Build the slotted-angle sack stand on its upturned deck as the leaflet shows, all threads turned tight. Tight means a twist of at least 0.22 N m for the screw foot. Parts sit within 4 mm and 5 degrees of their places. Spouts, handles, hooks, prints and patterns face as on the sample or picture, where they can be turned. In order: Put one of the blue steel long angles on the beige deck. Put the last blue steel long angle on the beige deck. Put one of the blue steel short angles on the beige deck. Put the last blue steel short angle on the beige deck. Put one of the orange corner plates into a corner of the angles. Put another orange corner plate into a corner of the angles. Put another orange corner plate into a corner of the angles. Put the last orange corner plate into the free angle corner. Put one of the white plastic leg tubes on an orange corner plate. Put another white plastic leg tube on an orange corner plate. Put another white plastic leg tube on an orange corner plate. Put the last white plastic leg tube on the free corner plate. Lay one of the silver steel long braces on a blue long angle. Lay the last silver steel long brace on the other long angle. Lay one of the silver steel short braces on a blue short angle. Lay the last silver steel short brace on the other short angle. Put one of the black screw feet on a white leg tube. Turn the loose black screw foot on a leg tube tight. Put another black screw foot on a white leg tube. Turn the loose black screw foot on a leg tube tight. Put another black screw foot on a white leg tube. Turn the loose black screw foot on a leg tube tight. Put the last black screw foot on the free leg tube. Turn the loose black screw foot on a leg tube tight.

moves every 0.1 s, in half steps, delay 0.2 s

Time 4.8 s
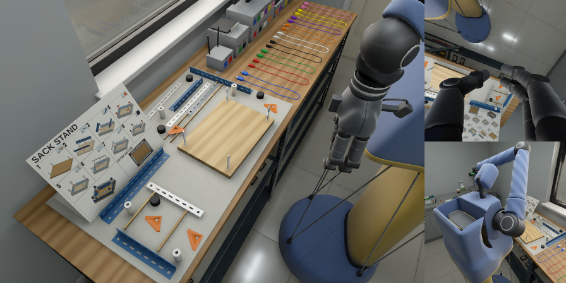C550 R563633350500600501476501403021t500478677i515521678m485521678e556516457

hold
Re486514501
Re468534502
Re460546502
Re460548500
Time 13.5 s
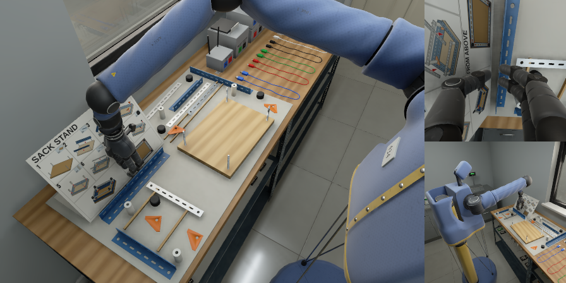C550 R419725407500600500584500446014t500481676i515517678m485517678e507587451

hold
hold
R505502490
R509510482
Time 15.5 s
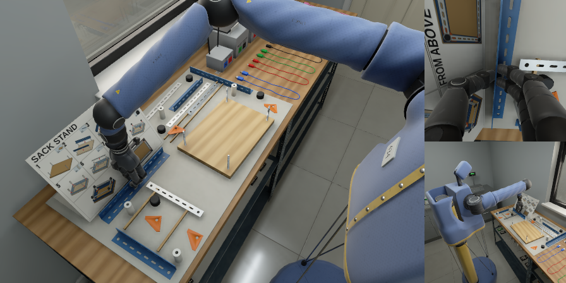C550 R420739404500600499584500446000t500491675i515510677m485510677e505597450

hold
hold
R502494498
hold
hold
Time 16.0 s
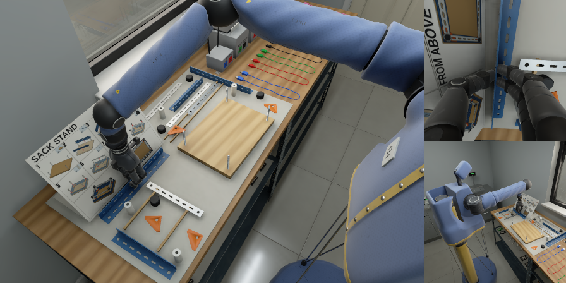C550 R420739404500600499584500446000t500491675i515510677m485510677e505597450

hold
R502482498
R502466498
R500438496e502466496
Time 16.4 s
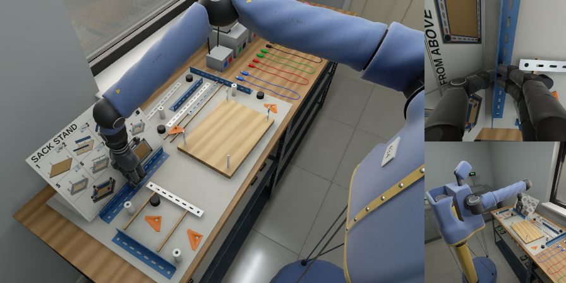C550 R420739404500600499584500446000t500491675i515510677m485510677e505597450

R504414498e506446496
R512402507
R521404519
R536418540
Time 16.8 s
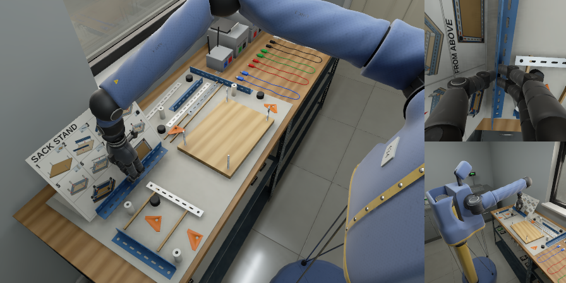C550 R420727404499600500584500446000t500492675i515510677m485510677e507588451

R555438559500502498500
R570462578
R581478589e568480578
R587486595500502498500e574482578
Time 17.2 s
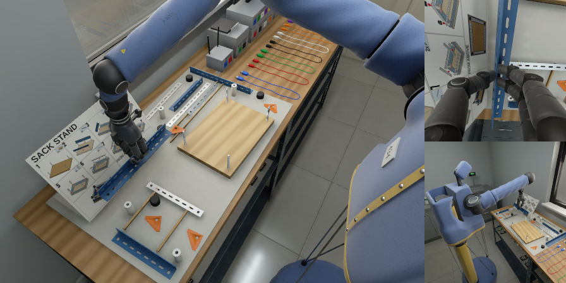C550 R428711413499600500584501446000t500492675i515510677m485510677e516576461

R589488595e578490579
R585488593500502498500e580492575
R587490595e584494571
R585488595e588494567
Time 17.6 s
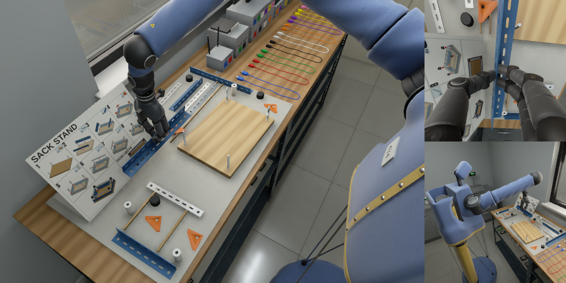C550 R446708434499600500583500445000t500492675i515510677m485510677e534572480

R587488595500502498500e590498563
R585486595e593498560
R585488593502502498500
R575488583e591536559
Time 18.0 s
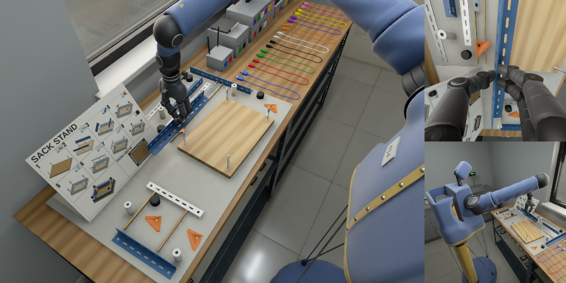C550 R465706455499600499583500444000t500492675i515510677m485510677e554570496

R566492570500502498500e589566561
R551498553e566550542
R534502536
R517508515
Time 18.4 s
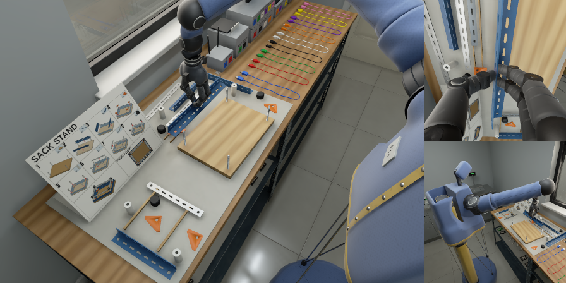C550 R479705472499600500582500443000t500492675i515510677m485510677e576576509

R506512502
R500508498
R500500498
hold
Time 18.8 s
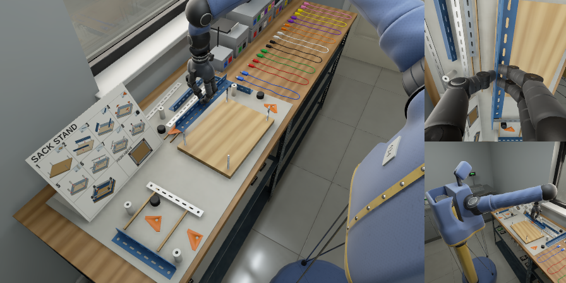C550 R486708480500600499582500443000t500492675i515510677m485510677e581580512

Rt500524486i500477489m500477489
hold
hold
hold
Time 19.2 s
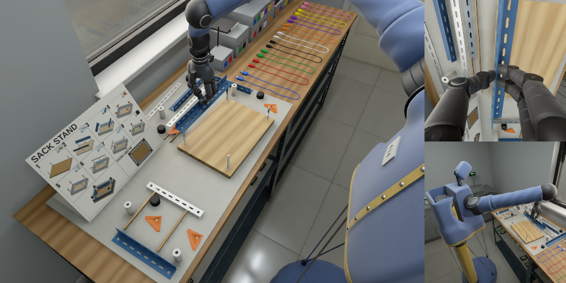C550 R486708480500600500582500443000t500492675i515510677m485510677e581580512

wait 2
R502498496
R502502496
R500504496
R500504496
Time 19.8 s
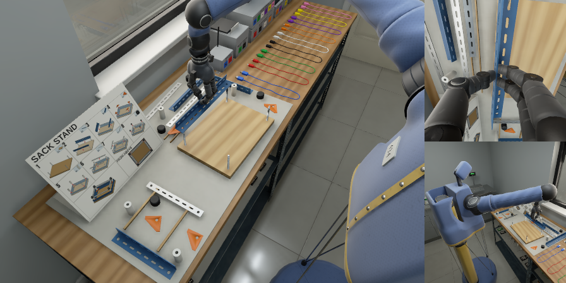C550 R486709480500600500582500443000t500492675i515510677m485510677e581580512

R502504496
R502504496
R502504498
R500502498
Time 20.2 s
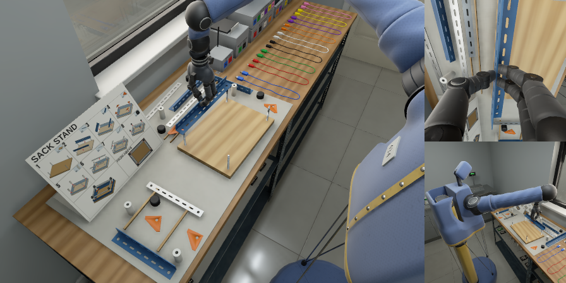C550 R486711480500600500582500443000t500492675i515510677m485510677e580581512

R500502498
R500504496
R502504496
R502502498
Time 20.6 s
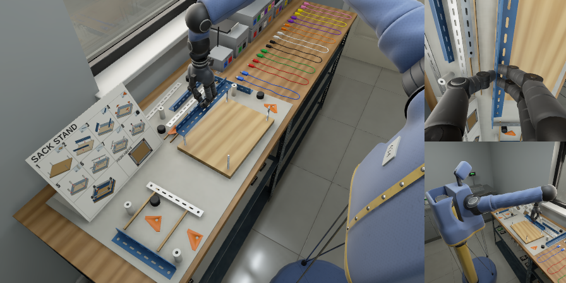C550 R486712480500600499582499443000t500492675i515510677m485510677e580582512

R502500498
hold
hold
R502480498
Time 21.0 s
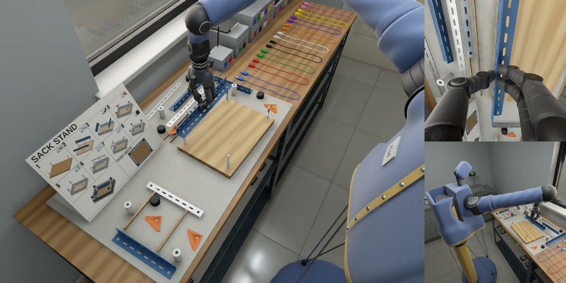C550 R486714479500600500582500443000t500491675i515510677m485510678e579583512

R502466498
R502470498
Rt500524487m500476487
hold
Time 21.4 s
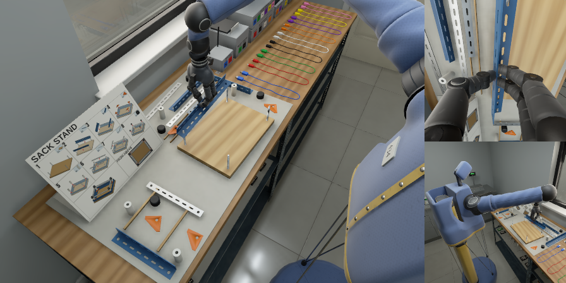C550 R485711479500600500582500443000t500492675i515510677m485510678e580582512

hold
hold
R500494496
hold
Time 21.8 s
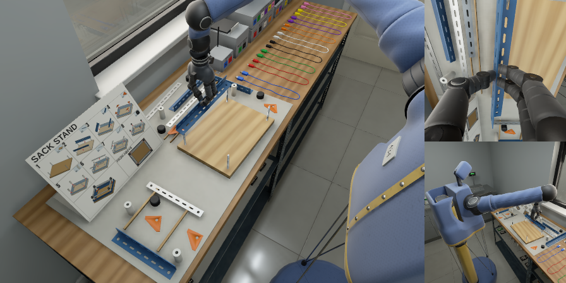C550 R486710480500600500582500443000t500491675i515510678m485510678e580581512

hold
R502492496
R504488494500502500500
hold
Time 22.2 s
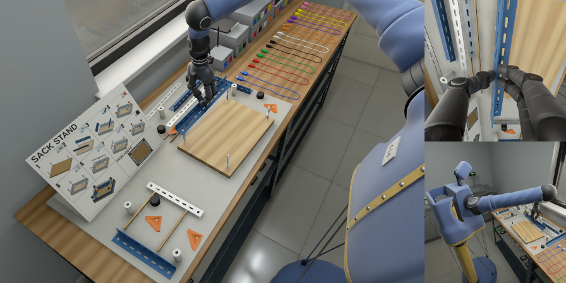C550 R486710480500600500582500443000t500491675i515510678m485510678e580581512

R502498494
R502504496
R500504496
R500502498
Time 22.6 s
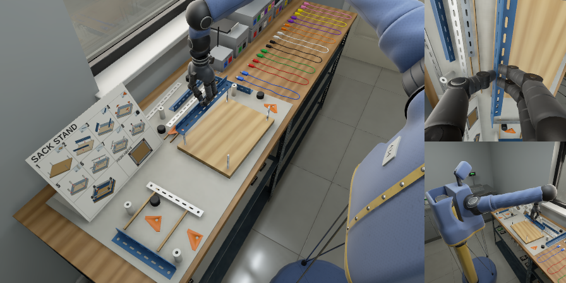C550 R486710479500600499582500442000t500491675i515510678m485510678e581581512

R502504498
R502504498e498500500
R502504496
R502506496
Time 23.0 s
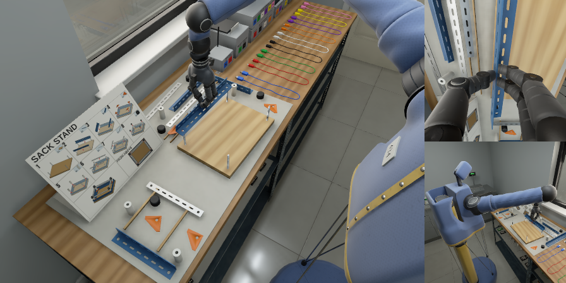C550 R486712479500600499582500442000t500491675i515510678m485510677e580582512

R500494496
Rt500524487i500477488
hold
hold
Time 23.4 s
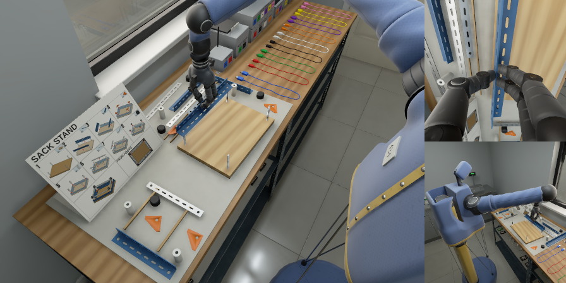C550 R486712479500600499582499442000t500491675i515510678m485509677e580582512

hold
hold
R500488494
R500482494
R500484496
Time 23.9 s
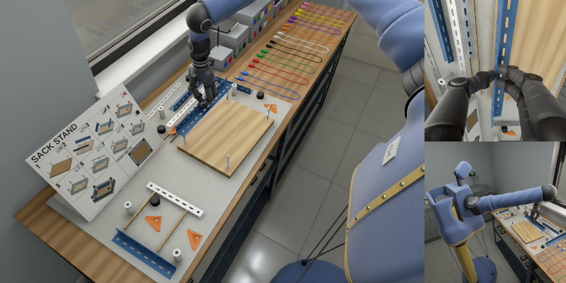C550 R486712479500600500581500442000t500491675i515510677m485509677e580582512

hold
hold
hold
hold
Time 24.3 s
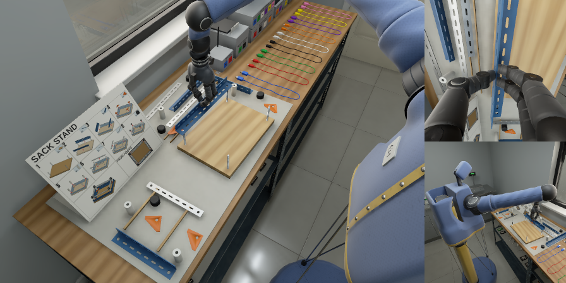C550 R486710479500600500582500442000t500491675i515510677m485510677e580581512

hold
R504494498
R506494502
R506496504
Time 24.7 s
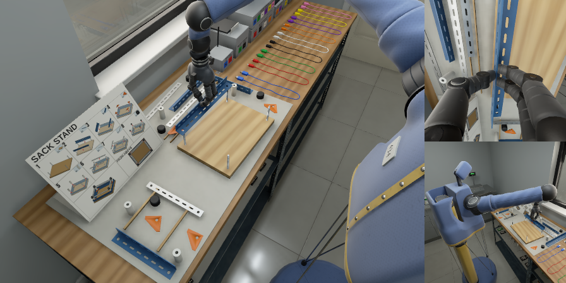C550 R486710479500600499581500442000t500491675i515510677m485509677e580581512

R502500502
R500504498
R500504496502498500500
R502504498
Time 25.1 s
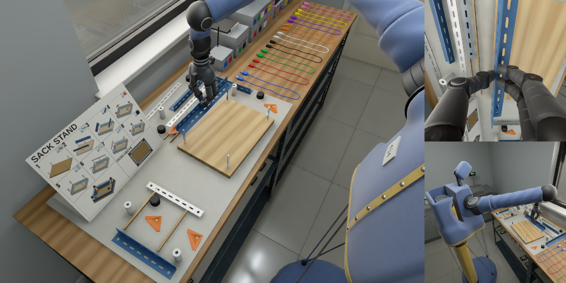C550 R486711480500600499581499442000t500491675i515510677m485509677e581582513

R502504498
R502506498
R502506498
R502502498
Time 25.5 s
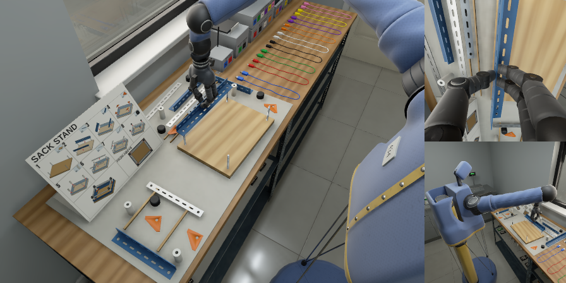C550 R486713480500600500582500443000t500491675i515510678m485509677e580583513

R502500498500500500500
hold
hold
Rt500523487i500476487
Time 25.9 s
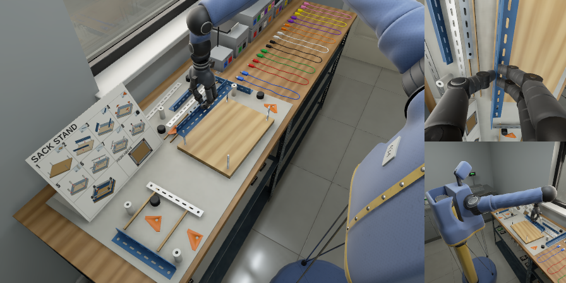C550 R486715480500600500582500443000t500491675i515510678m485509677e580583513

R502500498
R502510498
R502524498
R502538498e494544506
R502544498e496554508
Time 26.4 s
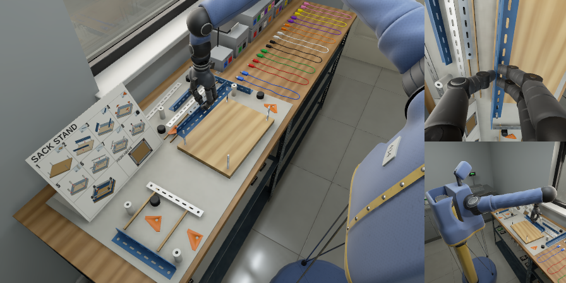C550 R486717480500600500582500443000t500491675i515510677m485509677e580584513

R504546498e492542504
R502542498e492530502
R500538500e490524499
R498526502
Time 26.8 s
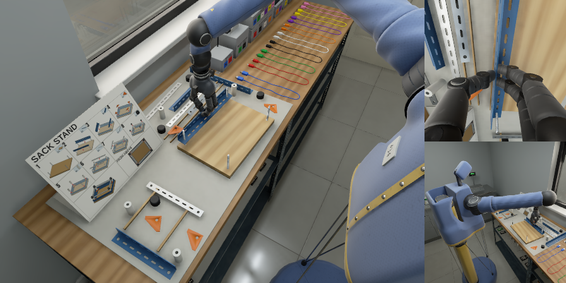C550 R486727480500600500582500443000t500491675i515510677m485509677e578592514

R496514502
R498506502
hold
hold
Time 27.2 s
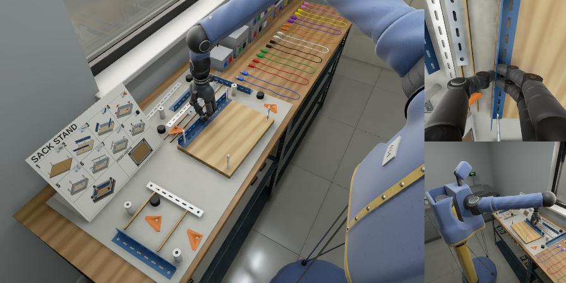C550 R486733481500600499582499443000t500491675i515510677m485509677e576596513

hold
hold
R500496498
R500498498
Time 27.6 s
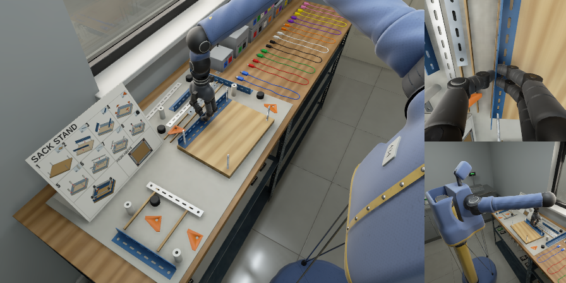C550 R486734481500600499582499443000t500491675i515510677m485509677e576596513

R500500498
R502494498
hold
hold
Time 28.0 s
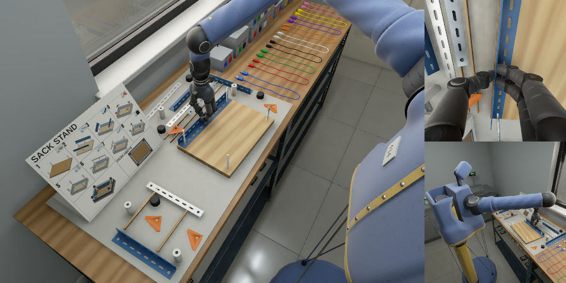C550 R485734481500600499582500443000t500491675i515509677m485509677e576597513

hold
R500494496
hold
R500498498t500514493i500486493m500487494
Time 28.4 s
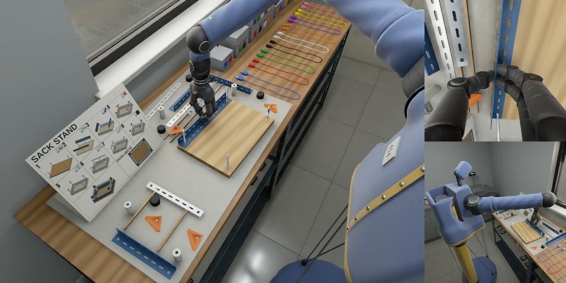C550 R486734481500600500582500443000t500491675i515509677m485509677e576596513

R500498498t500501500i500499500m500499500
Rt500499500i500501500m500501500
Rt500498500i500502500m500502500
Rt500497499i500503499m500503499
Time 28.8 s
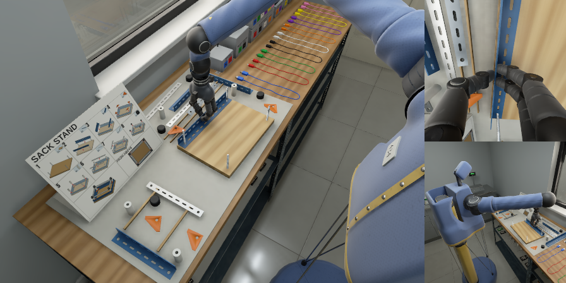C550 R485734481500600500582500443000t500489676i515511678m485510677e576597513

Rt500495500i500505500m500505500
Rt500494500i500505500m500506500
Rt500496501m500504501
R502490496t500494501i500506501m500506501
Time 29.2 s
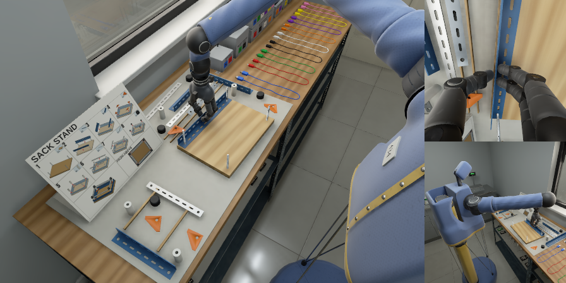C550 R485734481500600500582500443005t500486675i515514677m485513677e576597513

R502478498t500495501
R502464502500504500500i500504500
R505452510500508500500t500498500
R509452525500518500500
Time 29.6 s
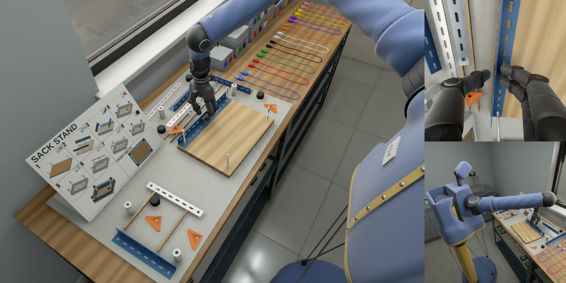C550 R485731481500600500582500442020t500478677i515520678m485520678e577596513

R513462547500532500500
R518478571500544500500e535502512
R525490592500556498500e541510514
R528496606500566500500e543516515
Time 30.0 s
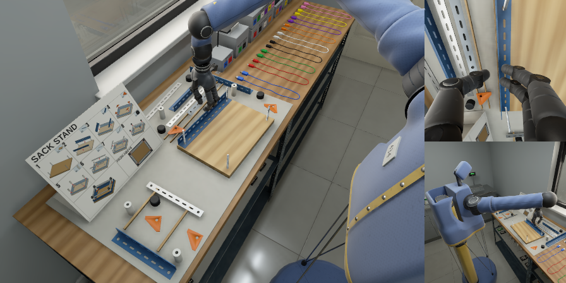C550 R487723489499600500570500428022t500477677i515522678m485521678e583593515

R529496614500574500500e545518515
R529494618502576500500e539518512
R531496618502574498500e531522510
R530496610502570498500e524520507
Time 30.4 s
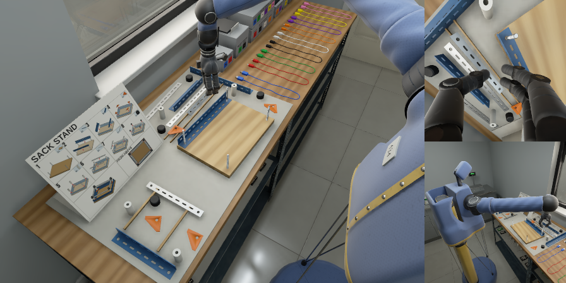C550 R492722510500600499532499405022t500477677i515522678m485521678e593595519

R524494600502564500500e516516505
R523494587502556500500e506512502
R522496573502548500500e502514502
R517498557502538500500e494510500
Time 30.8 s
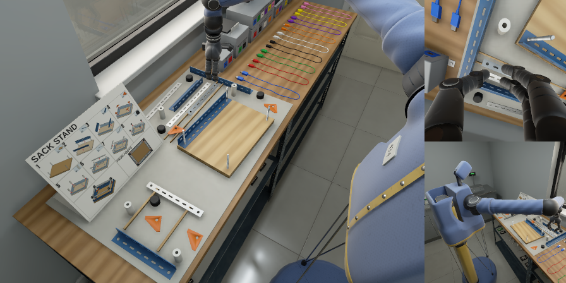C550 R498722535500600499479499402022t500477677i515522678m485521678e600598521

R512504543502528500500e492514500
R506508528502518500500e490518499
R503512512502510500500e484510497
R502514500e484510497
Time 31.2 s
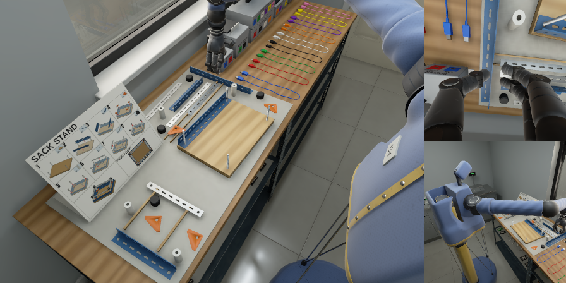C550 R502723550500600499450499414022t500477677i515522678m485521678e601601521

Re494512500
hold
hold
hold
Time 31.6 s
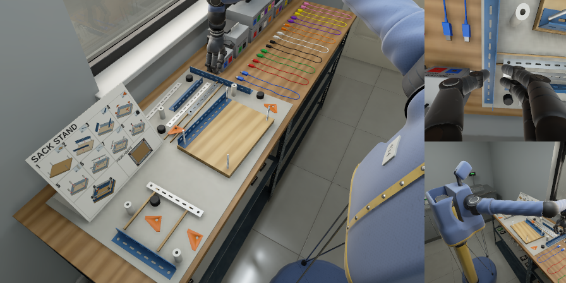C550 R501725551500600500447500415022t500477677i515522678m485521678e600602521

R502512496
R504528496
R504544498
R502552498t500504500i500496500m500495500
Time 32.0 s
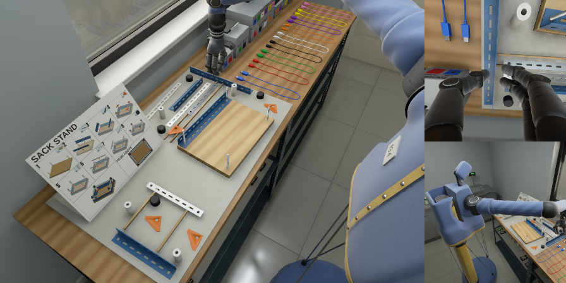C550 R502728551500600500447500415022t500477677i515522678m485521678e600603521

R502544496t500505500
R502526496t500505500i500496500m500495500
R504508498t500505500i500496500m500494500
Rt500505500i500496500m500495500
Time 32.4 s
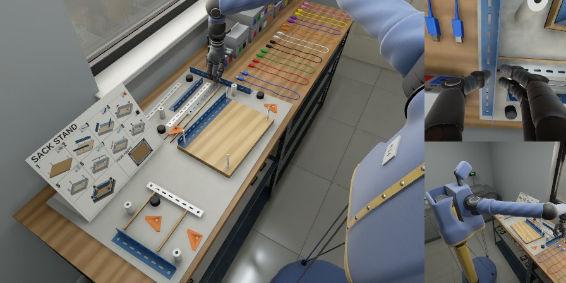C550 R502738551500600500447500415015t500481677i515518678m485517678e598607521

R502496496t500505500i500496500m500494500
Rt500505500i500496500m500494500
Rt500505500i500496500m500494499
Rt500502500i500495500m500500499
